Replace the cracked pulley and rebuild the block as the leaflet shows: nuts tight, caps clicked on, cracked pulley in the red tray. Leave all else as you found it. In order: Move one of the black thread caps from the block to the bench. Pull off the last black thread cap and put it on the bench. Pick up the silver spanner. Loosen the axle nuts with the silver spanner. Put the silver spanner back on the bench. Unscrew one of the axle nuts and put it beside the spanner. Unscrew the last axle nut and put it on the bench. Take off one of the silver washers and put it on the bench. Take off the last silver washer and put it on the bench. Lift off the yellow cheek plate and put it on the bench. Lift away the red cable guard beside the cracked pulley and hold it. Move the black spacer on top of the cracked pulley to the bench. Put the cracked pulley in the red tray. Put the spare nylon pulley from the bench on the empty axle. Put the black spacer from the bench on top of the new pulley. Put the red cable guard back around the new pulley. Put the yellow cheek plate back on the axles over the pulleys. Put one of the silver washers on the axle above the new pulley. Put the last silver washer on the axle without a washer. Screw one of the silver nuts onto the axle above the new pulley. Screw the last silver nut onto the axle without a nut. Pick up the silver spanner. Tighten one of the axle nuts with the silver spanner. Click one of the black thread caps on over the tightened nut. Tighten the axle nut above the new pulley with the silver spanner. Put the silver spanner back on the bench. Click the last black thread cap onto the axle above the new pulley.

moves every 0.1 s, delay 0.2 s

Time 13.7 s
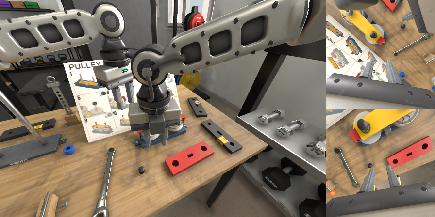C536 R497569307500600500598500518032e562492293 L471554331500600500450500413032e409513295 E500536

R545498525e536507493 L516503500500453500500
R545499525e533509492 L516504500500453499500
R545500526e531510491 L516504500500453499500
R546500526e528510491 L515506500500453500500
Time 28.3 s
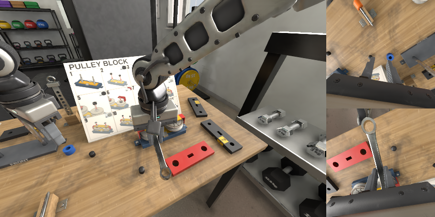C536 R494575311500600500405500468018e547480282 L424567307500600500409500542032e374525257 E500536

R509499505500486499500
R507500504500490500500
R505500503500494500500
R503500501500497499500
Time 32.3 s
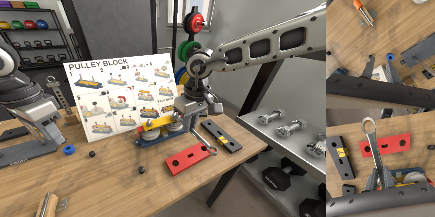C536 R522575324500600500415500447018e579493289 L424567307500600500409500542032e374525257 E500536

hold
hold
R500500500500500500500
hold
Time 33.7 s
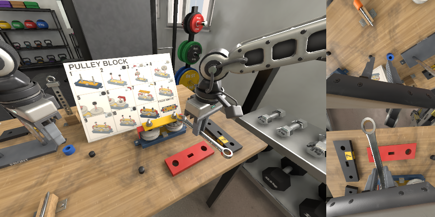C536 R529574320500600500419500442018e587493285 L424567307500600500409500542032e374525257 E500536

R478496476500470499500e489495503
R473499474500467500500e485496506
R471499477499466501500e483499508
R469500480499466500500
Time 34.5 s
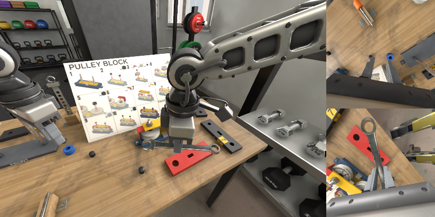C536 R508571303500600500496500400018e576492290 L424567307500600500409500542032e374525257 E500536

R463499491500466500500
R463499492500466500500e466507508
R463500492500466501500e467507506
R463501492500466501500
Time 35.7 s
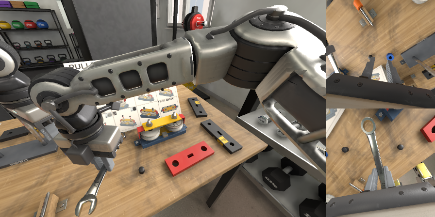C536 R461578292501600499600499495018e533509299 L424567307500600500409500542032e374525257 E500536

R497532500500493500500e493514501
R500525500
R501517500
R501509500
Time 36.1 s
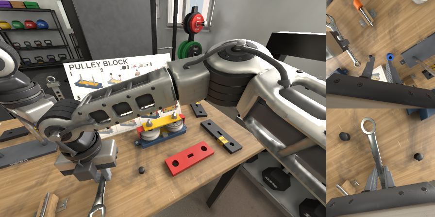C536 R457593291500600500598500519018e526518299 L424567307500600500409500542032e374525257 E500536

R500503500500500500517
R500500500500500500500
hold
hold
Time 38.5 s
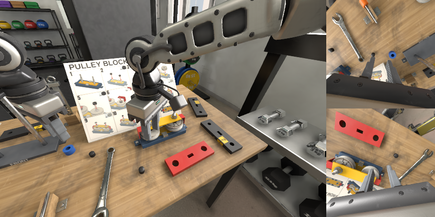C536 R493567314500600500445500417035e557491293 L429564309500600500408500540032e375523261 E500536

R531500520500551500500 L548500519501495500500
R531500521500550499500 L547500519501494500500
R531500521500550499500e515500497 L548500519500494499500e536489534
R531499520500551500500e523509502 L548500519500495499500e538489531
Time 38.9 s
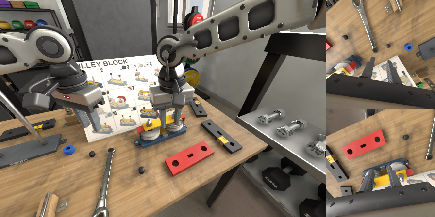C536 R507567323499600500402499479035e564487289 L449564317499600500405499532032e387518278 E500536

R532500520500551500500e526514504 L548500519501495500500e540492529
R531500521500550500500e523514503 L547501519501494500500e542495526
R531501520500550499500e521514503 L546503519500494499500e543497523
R531500520500551499500e520516503 L540510516500495499500
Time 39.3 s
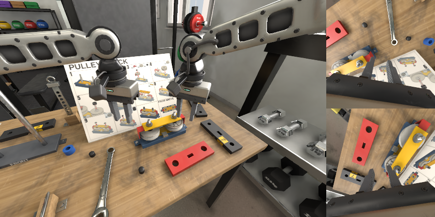C536 R522567333499600500420500560035e576491289 L473564326499600500403499523032e409513295 E500536

R530500520500550500500e516512501 L532517512501496500500
R528500519500546500500e514511501 L517520507
R525500516500541499500e510507500 L505518503500499500500
R519500512500531499500 L500515500
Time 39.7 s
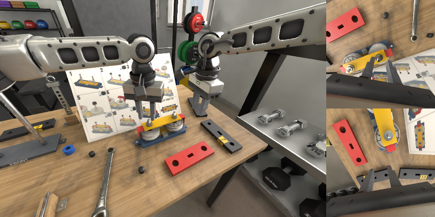C536 R535567342500600500482500598035e583497290 L487570331499600500401499517032e422515301 E500536

R513500509500521500500 L499511500
R506500504500511500500 L499506500
L500501500500500499468
R500500500
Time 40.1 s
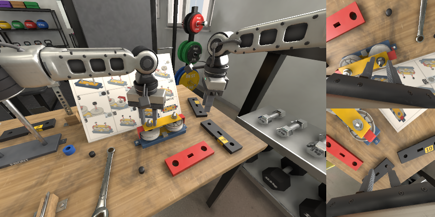C536 R541567345500600500515500599035e585498290 L487575331499600500401500516032e422517301 E500536

L500500500
R500500500
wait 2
L500500500500477500500
L500500500500454500500e501494499
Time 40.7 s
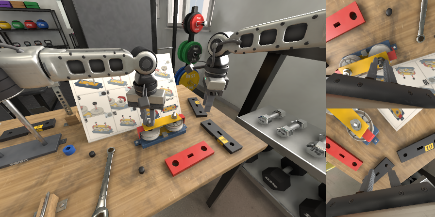C536 R541567345500600500516500599035e585498290 L487575331500600500401500516016e421518301 E500536

L500500500500445500500
L500500500500445500500
L500500500500445500500e502491498
L500500500500445500500
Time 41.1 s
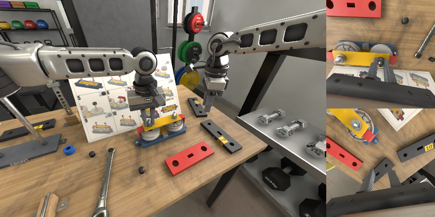C536 R541567345500600500516500599035e585498290 L487575331500600500407500463016e421516301 E500536

L500500500500444500500
L500500500500444500500e502492498
L500500500500445500500
L500500500500445500500
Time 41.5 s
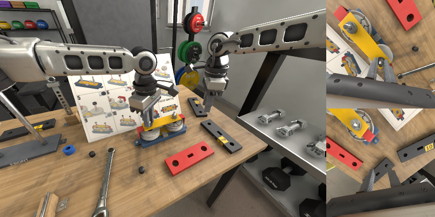C536 R541567345500600500516500599035e585498290 L487575331500600500465500406016e422513300 E500536

L500500500500445500500e503491498
L500500500500445500500
L500500500500444500500e504490497
L500500500500444500500
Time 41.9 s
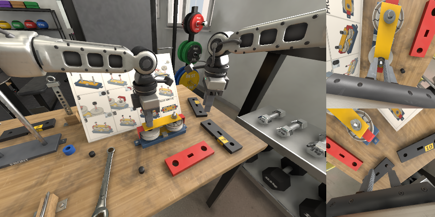C536 R541567345500600500516500599035e585498290 L487575331500600500555500416016e423509299 E500536

L500500500500445500500e504489497
L500500500500445500500
L500500500500444500500e505489496
L500500500500444500500
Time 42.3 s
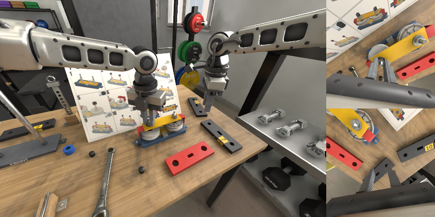C536 R541567345500600500516500599035e585498290 L487575331500600500599500485016e425504298 E500536

L500500500500445500500e506488495
L500500500500445500500
L500500500500445500500
L500500500501445500500e507487494
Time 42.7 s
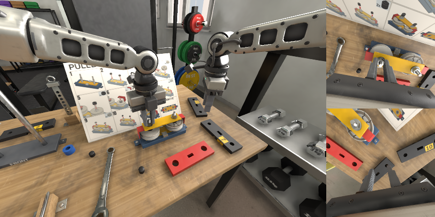C536 R541567345500600500516500599035e585498290 L487574331500600500584500555016e427500296 E500536

L500500500501444500500
L499500500500448500500e509487494
L499500500500468500500
L499500500500493500510
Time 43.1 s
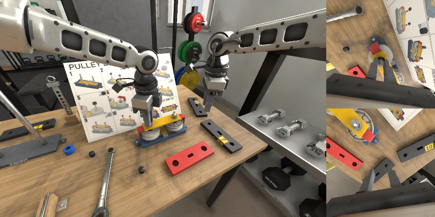C536 R541567345500600500516500599035e584498290 L487574331500600500515500599016e430495294 E500536

L500500500500523500500
L500500500500546500500
L500500501500556500500e492511505
L500500501500558500500
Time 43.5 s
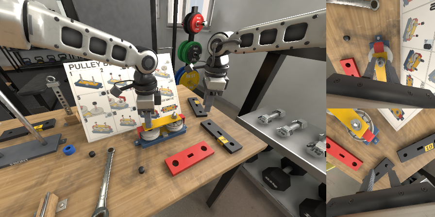C536 R541567345500600500516500599035e585498290 L487574331500600500502500600026e430494294 E500536

L500500500500558500500
L500500500500558500500e493511504
L500500500500558500500
L500500500500558500500
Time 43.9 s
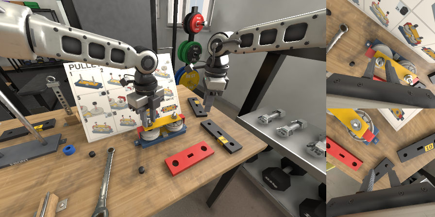C536 R541567345500600500516500599035e585498290 L487574331500600500583500555026e426501297 E500536

L500501500500557500500e495510503
L500501500500557500500
L500500500500558500500
L500500500500558500500e497509503
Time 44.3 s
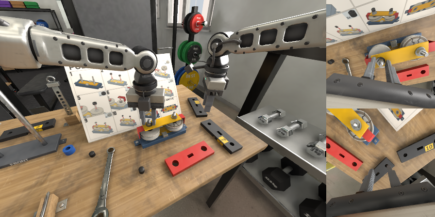C536 R541567345500600500516500599035e585498290 L487574331500600500598500482026e424505298 E500536

L500500500500558500500
R500500500 L500500500500558500500e498508502
L500500500500558500500
L500500500500558500500
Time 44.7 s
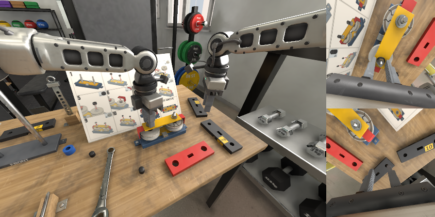C536 R541567345500600500516500599035e585498290 L487574331500600500550500413026e423510299 E500536

L500500500500558500500e499506502
L500500500500557500500
L500500500501557500500
L500500500500558500500e499505501
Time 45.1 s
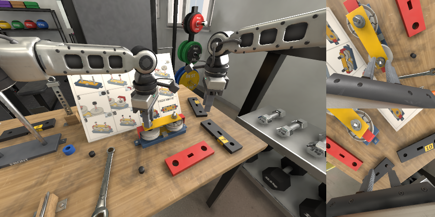C536 R541567345500600500516500599035e585498290 L487574331500600499465500406026e422513300 E500536

L500500500500558500500
L501500500500558500500
L500501500500558500500e499506501
L500500500500554500500
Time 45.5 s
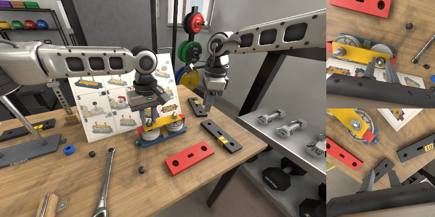C536 R541567345500600500516500599035e584498290 L487574331500600500403500476026e421517301 E500536

L500499500500534500500
L500500500500508500474
L500500500501477500500
L500501500500454500500e500495499
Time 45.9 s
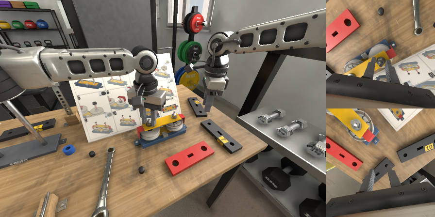C536 R541567345500600500516500599035e584498290 L487574331500600499407500537026e421518302 E500536

L500501500500444500500
L500501500500442500500e501492498
L500500500500442500500
L500501500500442500500
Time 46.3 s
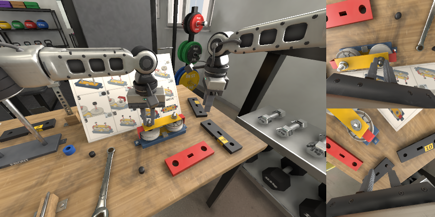C536 R541567346500600500516500599035e584498290 L487574331500600500402500482016e421517301 E500536

L500501500500442500500e501492498
L500501500500442500500
L500501500500442500500e502491498
L500501500500442500500
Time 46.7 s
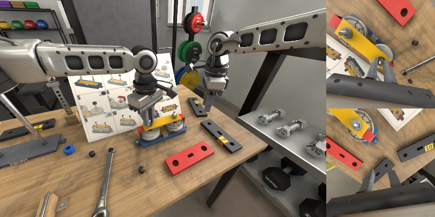C536 R541567345500600500516500599035e585498290 L487574331500600500450500413016e422514301 E500536

L500501500500442500500e502491498
L500501500500442500500
L500501500500442500500e503490497
L500501500500442500500
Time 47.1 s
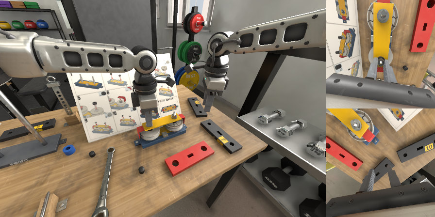C536 R541567345500600500516500599035e585498290 L487574331500600500535500406016e423510300 E500536

L500501500500442500500
L500501501500442500500e505489497
L500501501500443500500
L500501501500442500500
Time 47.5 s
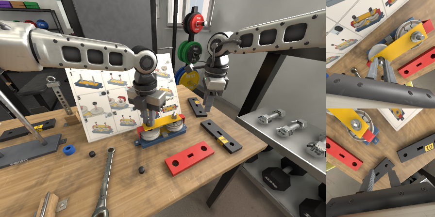C536 R541567345500600500516500599035e584498290 L487574331500600500594500467016e424506298 E500536

L500501501500442500500e506488495
L500501501500442500500
L500501501500442500500
L499501501500442500500e509485494
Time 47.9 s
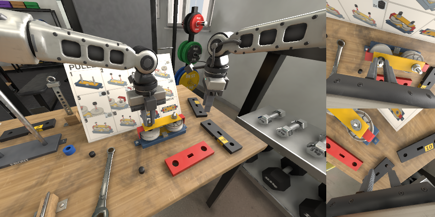C536 R541567345500600500516500599035e584498290 L487574331500600500580500560016e427500296 E500536

L499501500500442501500
L499501500500446501500
L499501500500467500500
L499501500500488500500
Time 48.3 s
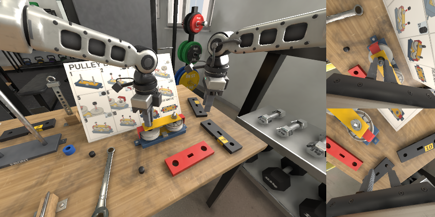C536 R541567346500600500516500599035e584498290 L487574331500600500517500599016e430495294 E500536

hold
hold
L499501500500525501510
L499501500500549501500e493510505
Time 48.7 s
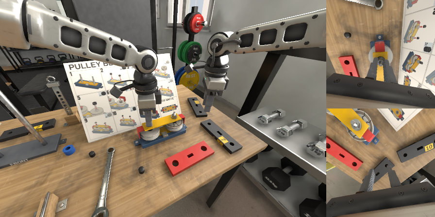C536 R541567345500600500516500599035e584498290 L487574331501600500486500599016e431494293 E500536

L500500500500558500500
L501499500500558500500e492512505
L501500500500558500500
L500500500500558500500e494511504
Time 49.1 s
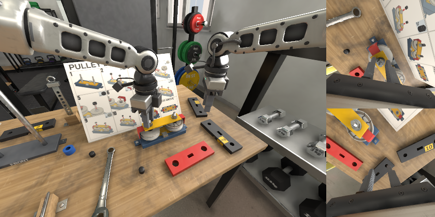C536 R541567345500600500516500599035e585498290 L487574331500600500552500585026e427499296 E500536

L500500500500558500500
L500500500500558500500
L500500500500558500500e496510504
L500500500500558500500
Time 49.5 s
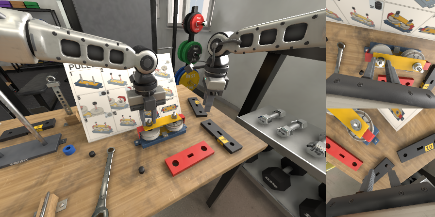C536 R541567345500600500516500599035e584498290 L487574331500600500597500526026e425503297 E500536

L500500500500558501500
L500501500500558501500e498509503
L500500500500557500500
L500500500500557500500e498508502
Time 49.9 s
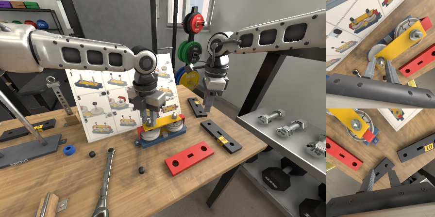C536 R541567345500600500516500599035e585498290 L487574331500600500582500442026e423508299 E500536

L500500500500558500500
L501500500500558500500
L500500500500558500500e499507502
L499500500500558501500
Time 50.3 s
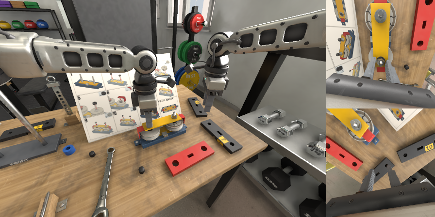C536 R541567345500600500516500599035e584498290 L487574331500600500508500400026e422511300 E500536

L500500500500558501500
L500501500500558500500e500506502
L500500500500558500500
L500499500500558500500
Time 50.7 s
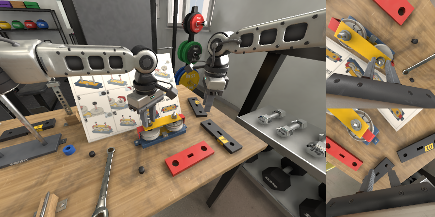C536 R541567345500600500516500599035e584498290 L487574331500600500429500430026e422515301 E500536

L500500500500557500500e499506501
L500501500500553500500
L500500500500534500500
L500500500500509500474
